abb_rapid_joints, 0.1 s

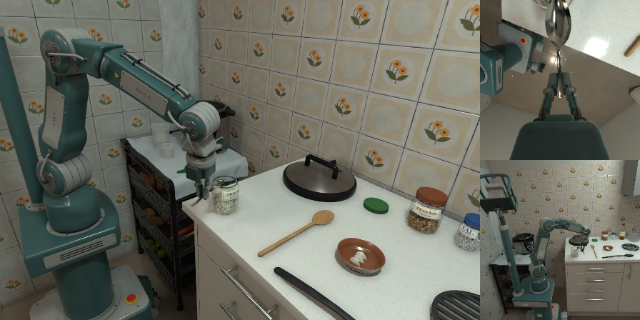R joints 59 13 102 9 68 -88, 276 -368 129, 10 12 -99, 43 -90 -7, 6. Base. Camera -42 -928 530, 55 72 -43, 80 -60 4
MoveAbsJ [58.9,12.9,102.1,9.0,68.4,-88.0], vmax, fine, tool0;
g_MoveTo 6.1;
Set_base [0.0,0.0,0.0];

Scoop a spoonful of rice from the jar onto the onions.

MoveAbsJ [59.3,11.5,103.6,8.9,69.1,-89.3], vmax, fine, tool0;
g_MoveTo 0.0;
Set_base [-0.1,0.0,0.0];
